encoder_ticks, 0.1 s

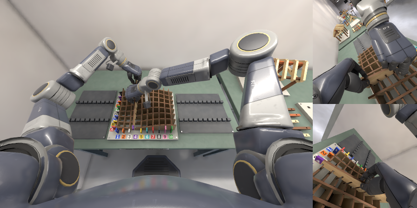R joints 6 99 -118 86 100 -23 -15, 452 129 150, 20 4 -98, 3 100 5, 1, tips 14 40 125, 24 55 126, 5 55 126, -10 43 56, -22 42 51. L joints 29 76 -73 56 102 -85 -66, 560 128 181, -7 5 -100, 2 100 5, 0, tips 15 -38 124, 16 -54 125, 7 -45 63, -10 -42 56, -22 -41 51. Torso joints 669. Base. Head 0 57. Camera 104 1 660, 54 0 -84, 0 -100 0
2113,3175,711,3030,3190,1792,1876,1,14,40,125,24,55,126,5,55,126,-10,43,56,-22,42,51,2378,2916,1214,2684,3210,1076,1302,0,15,-38,124,16,-54,125,7,-45,63,-10,-42,56,-22,-41,51,669,0,0,2048,2049,2700

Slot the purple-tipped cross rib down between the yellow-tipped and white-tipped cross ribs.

2123,3158,722,3025,3197,1793,1846,0,18,62,116,22,46,122,5,42,119,-10,43,56,-22,42,51,2371,2917,1210,2676,3203,1077,1301,1,17,-58,117,20,-35,117,7,-45,62,-11,-42,56,-22,-41,51,669,0,0,2048,2049,2699
